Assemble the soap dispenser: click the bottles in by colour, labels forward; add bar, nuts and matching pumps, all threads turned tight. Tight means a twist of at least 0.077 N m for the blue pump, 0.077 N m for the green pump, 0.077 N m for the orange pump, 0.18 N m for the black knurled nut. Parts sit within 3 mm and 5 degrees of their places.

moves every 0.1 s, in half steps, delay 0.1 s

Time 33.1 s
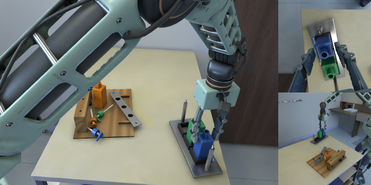C535 R554628377500600500402500482054e506511321

R500486500
R500468500500498500500
R496446505500492500500
R487434512500486500500
R457442533500476500500
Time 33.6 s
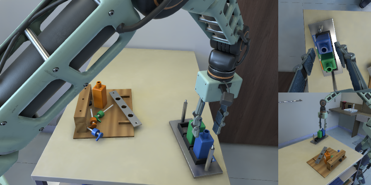C535 R552616379501600501403501474054e503507319

R429460556500468500503
R406484572500464500500
R400502577500466500500
R397508579501466502500e484504536
R398508578501468502500
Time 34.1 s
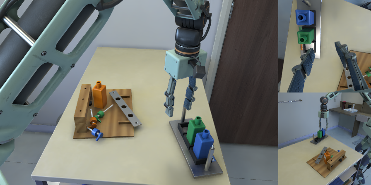C535 R529614397500600501415501447057e495504326

R398508578500468500500
R398510578500468500500
R398510578501468502500
R398508578501468502500
R397508579500468500500
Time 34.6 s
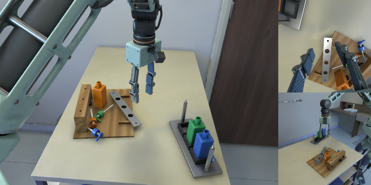C535 R499616420500600501437500422057e489508340

R397510579500468500500
R397510579501466502500
R400508577501468502500
R408508571502470499500
R420508560502474499500
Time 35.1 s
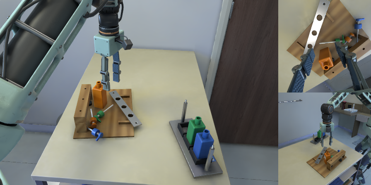C535 R475618439500600500460500408057e479517357

R443504544503482500500
R467502526501490502500
R487500512
hold
R500500500
